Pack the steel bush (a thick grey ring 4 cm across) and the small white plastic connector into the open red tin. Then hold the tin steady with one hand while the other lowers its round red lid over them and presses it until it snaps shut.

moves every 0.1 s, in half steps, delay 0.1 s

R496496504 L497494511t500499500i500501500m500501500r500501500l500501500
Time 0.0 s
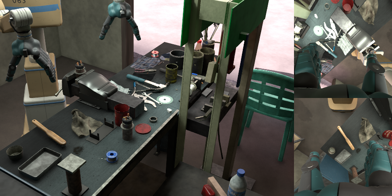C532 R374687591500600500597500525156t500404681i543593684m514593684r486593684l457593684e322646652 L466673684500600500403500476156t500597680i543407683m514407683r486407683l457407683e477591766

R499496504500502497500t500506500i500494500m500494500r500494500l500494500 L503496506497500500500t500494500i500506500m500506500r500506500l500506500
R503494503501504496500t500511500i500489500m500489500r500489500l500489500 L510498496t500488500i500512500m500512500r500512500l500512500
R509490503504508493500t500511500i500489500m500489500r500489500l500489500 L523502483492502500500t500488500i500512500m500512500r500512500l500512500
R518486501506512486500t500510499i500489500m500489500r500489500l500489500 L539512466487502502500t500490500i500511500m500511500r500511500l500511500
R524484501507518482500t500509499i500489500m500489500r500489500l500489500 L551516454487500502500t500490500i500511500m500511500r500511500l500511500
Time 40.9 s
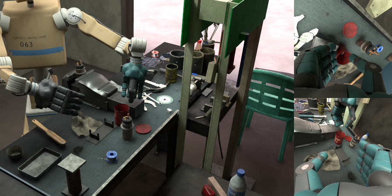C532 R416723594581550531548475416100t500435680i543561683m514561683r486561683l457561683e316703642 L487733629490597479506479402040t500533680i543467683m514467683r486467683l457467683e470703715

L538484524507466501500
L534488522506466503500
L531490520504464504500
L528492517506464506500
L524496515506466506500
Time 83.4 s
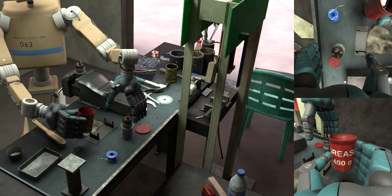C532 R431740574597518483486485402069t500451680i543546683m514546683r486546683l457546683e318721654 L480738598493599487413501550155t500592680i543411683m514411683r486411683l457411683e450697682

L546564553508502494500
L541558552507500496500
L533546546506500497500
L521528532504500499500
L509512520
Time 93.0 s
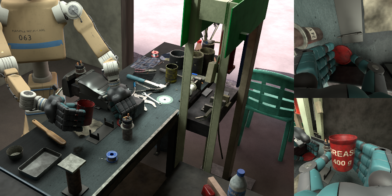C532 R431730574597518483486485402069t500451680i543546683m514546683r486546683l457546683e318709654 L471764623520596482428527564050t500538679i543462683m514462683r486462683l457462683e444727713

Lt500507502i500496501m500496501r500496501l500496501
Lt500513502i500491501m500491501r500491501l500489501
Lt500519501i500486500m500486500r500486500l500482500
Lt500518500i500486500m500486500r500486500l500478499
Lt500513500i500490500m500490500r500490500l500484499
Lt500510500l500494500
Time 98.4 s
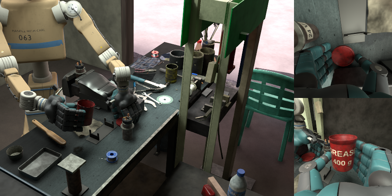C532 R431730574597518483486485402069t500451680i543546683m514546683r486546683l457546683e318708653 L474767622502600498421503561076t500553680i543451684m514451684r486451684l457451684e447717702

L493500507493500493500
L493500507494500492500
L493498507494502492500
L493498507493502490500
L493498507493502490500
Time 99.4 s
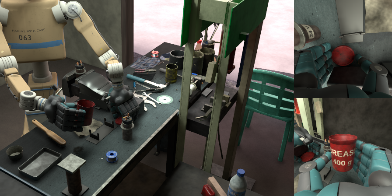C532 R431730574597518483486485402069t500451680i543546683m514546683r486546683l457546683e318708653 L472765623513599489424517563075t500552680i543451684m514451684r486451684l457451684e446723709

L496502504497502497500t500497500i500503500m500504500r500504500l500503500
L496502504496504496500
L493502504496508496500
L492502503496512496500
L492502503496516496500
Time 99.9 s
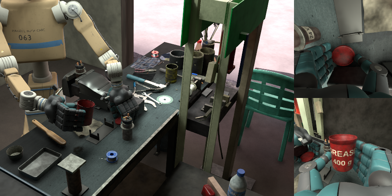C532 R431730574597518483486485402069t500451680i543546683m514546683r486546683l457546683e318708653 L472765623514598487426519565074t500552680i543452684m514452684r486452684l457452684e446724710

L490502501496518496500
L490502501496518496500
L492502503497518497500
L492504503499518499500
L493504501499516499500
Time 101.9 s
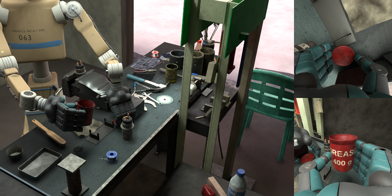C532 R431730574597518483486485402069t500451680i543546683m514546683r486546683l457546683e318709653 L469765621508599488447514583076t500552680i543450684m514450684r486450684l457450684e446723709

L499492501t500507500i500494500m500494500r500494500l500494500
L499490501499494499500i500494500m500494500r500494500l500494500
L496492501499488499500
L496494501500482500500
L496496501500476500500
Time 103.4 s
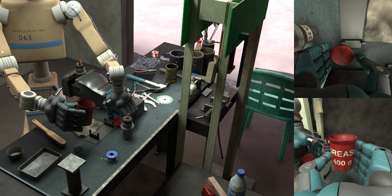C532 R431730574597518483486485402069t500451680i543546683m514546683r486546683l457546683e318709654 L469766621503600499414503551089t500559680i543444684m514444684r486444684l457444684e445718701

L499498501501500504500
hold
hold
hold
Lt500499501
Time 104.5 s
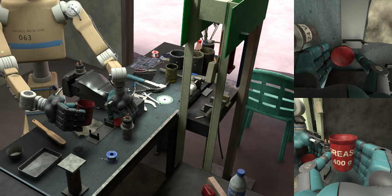C532 R431730574597518483486485402069t500451680i543546683m514546683r486546683l457546683e318709654 L469767621500600500414500550086t500556680i543445684m514445684r486445684l457445684e445717700

Li500502500m500502500r500502500l500502500
Lt500495500i500502500m500502500r500502500l500502500
Li500502500m500502500r500502500l500502500
L497502503
Li500502500m500502500r500502500l500502500
Lt500495500
Li500502500m500502500r500502500l500502500
Li500502500
Lt500494500m500502500r500502500l500502500
L497500503i500503500
Lm500502500r500502500l500502500
L497498503
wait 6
L497496503m500503500r500503500l500503500
Rt500526495
L497494503
L499492504
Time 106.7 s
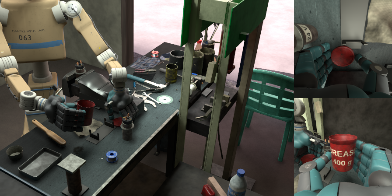C532 R431730574597518483486485402069t500451680i543546683m514546683r486546683l457546683e318709653 L469767621500600500414500550079t500553680i543448684m514448684r486448684l457448684e445718700

hold
L497490503
L497488503
L497484503
L497482503
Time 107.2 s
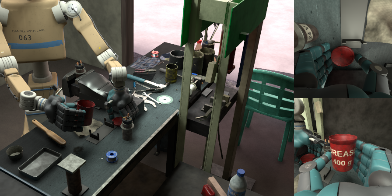C532 R431730574597518483486485402069t500451680i543546683m514546683r486546683l457546683e318709654 L469766621500600500414501550079t500553680i543448684m514448684r486448684l457448684e445717700

L497480503
L497480503
L497482503
L496486501
hold
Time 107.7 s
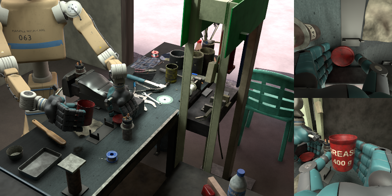C532 R431730574597518483486485402069t500451680i543546683m514546683r486546683l457546683e318709654 L469762621501600500414501550079t500553680i543448684m514448684r486448684l457448684e446716700

hold
hold
R494488509 L499492501
R494478509e506468491 L499480501e496478487
R494464509e506448491 L497466503e494462489
R494448509e506438491 L497452503e494452489
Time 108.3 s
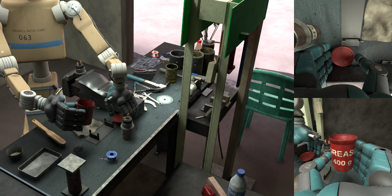C532 R431729574597518483486485402069t500451680i543546683m514546683r486546683l457546683e318708654 L469760621500600500414500550079t500553680i543448684m514448684r486448684l457448684e446715700

R493442510e506440491 L496446504e496448487
R492446509e506438491 L497446503e496448487
R493450507e504436490 L499450501e496448487
R496452507e507436490 L499456501e496450487
R496454507e507438490 L497458503e494452489
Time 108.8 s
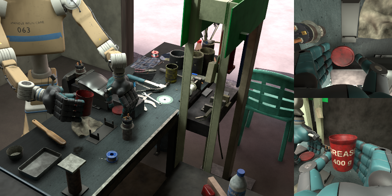C532 R431714574597518483486485402069t500451680i543546683m514546683r486546683l457546683e318693654 L469746621500600500414500550079t500553680i543448684m514448684r486448684l457448684e446700699

R494458509e506440491 L497460503e494454489
R493456510e506440491 L496458501e494454489
R493452510e506438491 L496456501e494452489
R494452509e507436490 L497456503e494450489
R494460509e508434489 L497464503e494454489
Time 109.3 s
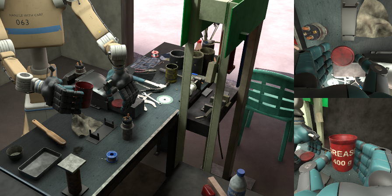C532 R431705574597518483486485402069t500451680i543546683m514546683r486546683l457546683e318684654 L469736621500600500414501550079t500553680i543448684m514448684r486448684l457448684e446691700

R494472509e508440489 L497476503e493462490
Re507460490
hold
hold
hold
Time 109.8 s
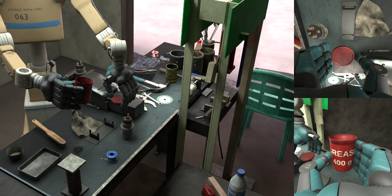C532 R431700574597518483486485402069t500451680i543546683m514546683r486546683l457546683e318676653 L469732621500600500414500550079t500553680i543448684m514448684r486448684l457448684e445686700

L497492503
R492492511 L496492501
R489496511 L491492497499498501500
R486502511 L483490492
R482510510499502499500 L474486483497496503500
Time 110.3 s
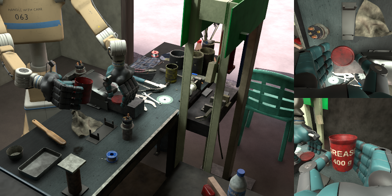C532 R431701574597518483486485402069t500451680i543546683m514546683r486546683l457546683e318678654 L468731620500600499413500550079t500553680i543448684m514448684r486448684l457448684e445685699

R476520510 L464480473494494506500
R472528512499504499500 L454474464494492509500
R468534510497504500500 L445468457493492510500
R466538512497504500500 L443464455493492510500
R465538510499504499500 L445464457494492509500
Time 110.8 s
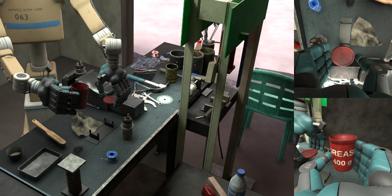C532 R425709575597517480483483403069t500451680i543546683m514546683r486546683l457546683e315684657 L458726611494600495411497545079t500553680i543448684m514448684r486448684l457448684e441683693

R466538512499504499500 L447462457493492507500
R468536510497504500500 L449458458493492507500
R469536512497504500500 L449458458494492506500
R468538510 L449458458496492504500
R466538509499502499500 L449458458496494504500
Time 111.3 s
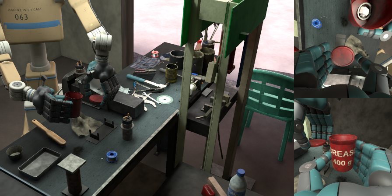C532 R417722575596516476479481404069t500451680i543546683m514546683r486546683l457546683e310692661 L443716597487599489407492537079t500553680i543448684m514448684r486448684l457448684e433676682

R468534507496504499500 L449460458497494503500
R473528510 L446462458500494503500
R479518510500502500500 L443464461500494503500
R484508507500502500500 L440470464500494503500
R489502509 L440478466501494504500
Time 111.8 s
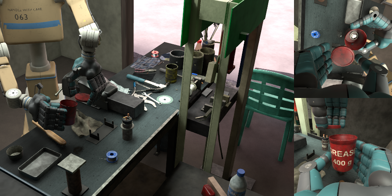C532 R410732576595515473476480405069t500451680i543546683m514546683r486546683l457546683e307694663 L428706585485598488406489531079t500553680i543448684m514448684r486448684l457448684e424666671

L446486472503494503500
L453494482
L466500489500498500500
L479502496
L490502501
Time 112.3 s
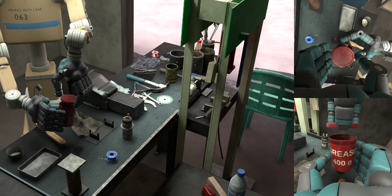C532 R410733576595515473476480405069t500451680i543546683m514546683r486546683l457546683e307694663 L417705578483598489405487528079t500553680i543448684m514448684r486448684l457448684e417660666

L493502504499500501500
hold
hold
hold
hold
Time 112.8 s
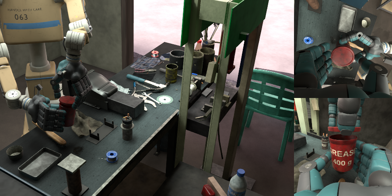C532 R410733576595515473476480405069t500451680i543546683m514546683r486546683l457546683e307694663 L416706577483598489405486527079t500553680i543448684m514448684r486448684l457448684e417661666

L496498504
L496500504
L494502506499500499500
R494492509 L493504507
L492506509499498499500
L493506507497498497500
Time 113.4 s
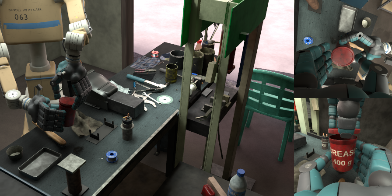C532 R410733576595515473476480405069t500451680i543546683m514546683r486546683l457546683e307695663 L415708577483598488405487527079t500553680i543448684m514448684r486448684l457448684e416663667

L494504506
L496502504
hold
hold
hold
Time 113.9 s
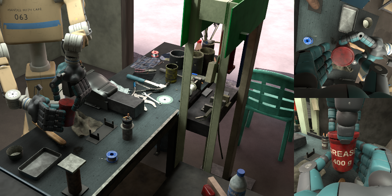C532 R410733576595515473476480405069t500451680i543546683m514546683r486546683l457546683e307695663 L415710577485598487404488527079t500553680i543448684m514448684r486448684l457448684e416665667

L496496507500500497500
L493496507
L492496506499500496500
L493498507499498496500
L493502507499498496500
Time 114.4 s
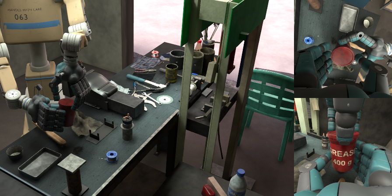C532 R410733576595515473476480405069t500451680i543546683m514546683r486546683l457546683e307695663 L414710578487598487404491526079t500553680i543448684m514448684r486448684l457448684e415667668

L494502503
L497502503
L500502503501500501500
L500504503501502504500
L499502504501502504500
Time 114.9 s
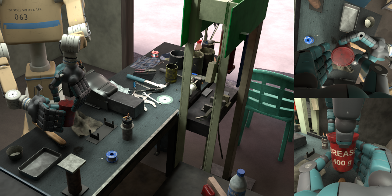C532 R410733576595516473476480405069t500451680i543546683m514546683r486546683l457546683e307694663 L414711578487598487404491527079t500553680i543448684m514448684r486448684l457448684e415666668

R496488507499500499500 L497502506501500504500
L496502504500500503500
hold
hold
hold
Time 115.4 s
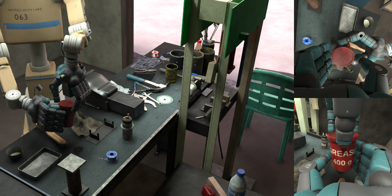C532 R410734575595516472476479405069t500451680i543546683m514546683r486546683l457546683e307694663 L415712577485598487404489527079t500553680i543448684m514448684r486448684l457448684e415666668

L496498507t500497500i500501500m500501500r500501500l500501500
L496496507t500499500i500499500m500499500r500499500l500499500
L497494506t500501500
L497492506t500502500i500498500m500498500r500498500l500498500
L499486507499500501500t500503500i500497500m500497500r500497500l500497500
L499480507t500503500i500497500m500497500r500497500l500497500
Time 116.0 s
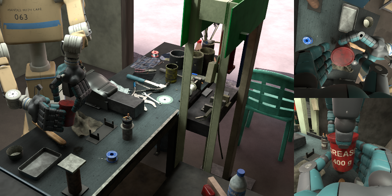C532 R410733576595515472476479405069t500451680i543546683m514546683r486546683l457546683e307694663 L415711578485598487404489527082t500555681i543447684m514447684r486447684l457447684e416666668

L500476508496500501500t500504500
L503474508493500501500
L504480507493498501500
L500486506
L497490506499500501500
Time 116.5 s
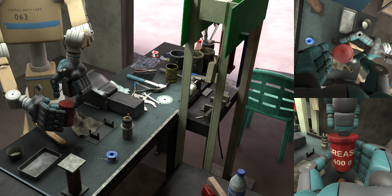C532 R410733576595515472476479405069t500451680i543546683m514546683r486546683l457546683e307694663 L416706579484597483404489526088t500558681i543445684m514445684r486445684l457445684e418668670

hold
hold
Lt500498500i500502500m500502500r500502500l500502500
Lt500492500i500508500m500508500r500508500l500508500
L497496503t500488500i500512500m500512500r500512500l500512500
Lt500488500i500512500m500512500r500512500l500512500
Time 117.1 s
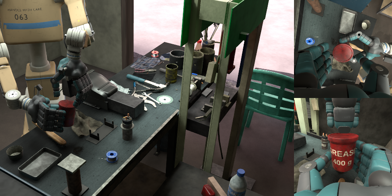C532 R410733576595515472476479405069t500451680i543546683m514546683r486546683l457546683e307694663 L416705579483597482404488527085t500557681i543447684m514447684r486447684l457447684e419668670

Lt500488500i500512500m500512500r500512500l500512500
Lt500488500i500511500m500511500r500511500l500511500
Lt500490500i500506500m500506500r500506500l500506500
L496496504t500495500i500505500m500505500r500505500l500505500
Lt500499499i500502499m500502499r500502499l500502499
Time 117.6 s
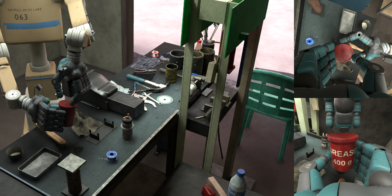C532 R410733576595515472476479405069t500451680i543546683m514546683r486546683l457546683e307694663 L416705579483597482404488527051t500541681i543464684m514464684r486464684l457464684e419668670

Lt500496499i500503499m500503499r500503499l500503499
Lt500497500i500501500m500501500r500501500l500501500
Lt500497500i500501500m500501500r500501500l500501500
Lt500495499i500502500m500502500r500502500l500502500
Lt500499500i500499500m500499500r500499500l500499500
Li500499500m500499500r500499500l500499500
hold
L497498503t500501500
L496502501
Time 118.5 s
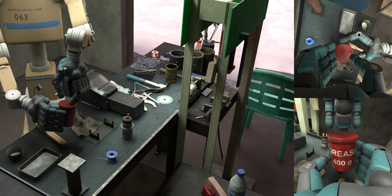C532 R410733576595515472476479405069t500451680i543546683m514546683r486546683l457546683e307694663 L416706579483597482404488527045t500537680i543466683m514466683r486466683l457466683e419668670

L494508503
L493510501
L493510501
L496508501
L497508503
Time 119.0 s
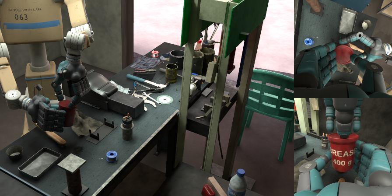C532 R410733576595515472476479405069t500451680i543546683m514546683r486546683l457546683e307694663 L415709578483597482404488527046t500537680i543466683m514466683r486466683l457466683e418669670

L496510501
L494512503
L494514503
L494516503t500499501
L494516503
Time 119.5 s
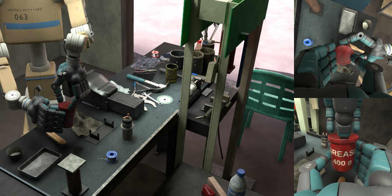C532 R409735575595516472475480405069t500451680i543546683m514546683r486546683l457546683e307694663 L415711578483597482404488527046t500538680i543466683m514466683r486466683l457466683e417669670

L496514501
R501476510
L497512503
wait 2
L497514503
L497516503t500498500
L496518501m500499501r500499501
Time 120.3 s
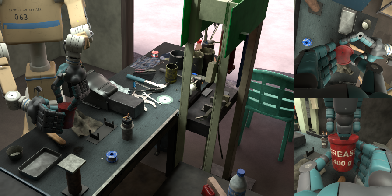C532 R409735575595516472475480405069t500451680i543546683m514546683r486546683l457546683e307694663 L415711577482597483405487527046t500538680i543466683m514466683r486466683l457466683e417669670

L496518501
hold
L497514503m500498501r500498501
L499504504
L501494507t500497500
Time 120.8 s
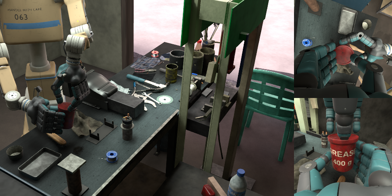C532 R409735575595516472475480405069t500451680i543546683m514546683r486546683l457546683e307694663 L415711577482597483405487527046t500538680i543466683m514466683r486466683l457466683e417669670

L503484508
L503478508
L501476507m500499500
L499478507t500499500m500500499r500500499
L497486506t500501500m500501500r500501500
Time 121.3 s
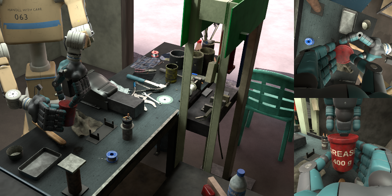C532 R410733576595515472476479405069t500451680i543546683m514546683r486546683l457546683e307695663 L416706579483597482404488527045t500536680i543465684m514465684r486465684l457465684e418669670

hold
Lt500502500
hold
Lt500503500i500498500m500498500r500498500l500498500
Lt500508500i500492500m500492500r500492500l500492500
Lt500514500i500487500m500487500r500487500l500487500
Lt500518500i500483500m500483500r500483500l500483500
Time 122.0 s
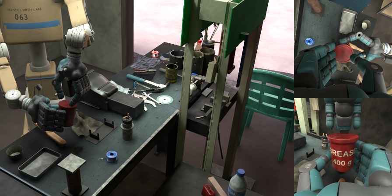C532 R410733576595515472476479405069t500451680i543546683m514546683r486546683l457546683e307695663 L416706579483597482404488527049t500539680i543464684m514464684r486464684l457464684e418668670

Lt500520500i500482500m500482500r500482500l500482500
Li500486500m500486500r500486500l500486500
Li500492500m500492500r500492500l500492500
Lt500506500
hold
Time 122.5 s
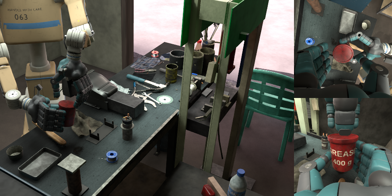C532 R410733576595515472476479405069t500451680i543546683m514546683r486546683l457546683e307695663 L416706579483597482404488527091t500559681i543442684m514442684r486442684l457442684e418668670

hold
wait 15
L497500503
L496504501
L493510501
L493516501
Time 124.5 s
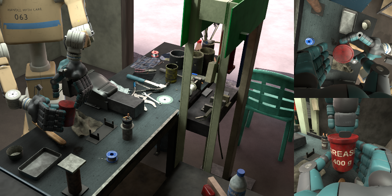C532 R410733576595515472476479405069t500451680i543546683m514546683r486546683l457546683e307695663 L416707578483597482404488527095t500562681i543441684m514441684r486441684l457441684e418669670

L493518501
L493516501
L494510500
L496504501
hold
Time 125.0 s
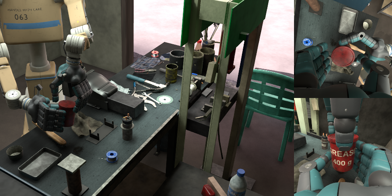C532 R410733576595515472476479405069t500451680i543546683m514546683r486546683l457546683e307695663 L415712577483597482404488527095t500562681i543441684m514441684r486441684l457441684e417670670

hold
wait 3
L496498504
hold
hold
L497494506
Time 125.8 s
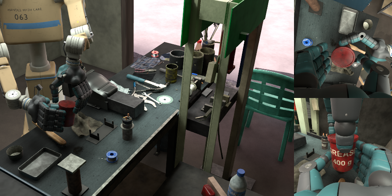C532 R410733576595515472476479405069t500451680i543546683m514546683r486546683l457546683e307695663 L415713577483597482404488527095t500562681i543441684m514441684r486441684l457441684e417670670

hold
Lt500498500i500502500m500502500r500502500l500502500
L496496504t500492500i500508500m500508500r500508500l500508500
Lt500489500i500512500m500512500r500512500l500512500
Lt500489500i500512500m500512500r500512500l500512500
Lt500489500i500511500m500511500r500511500l500511500
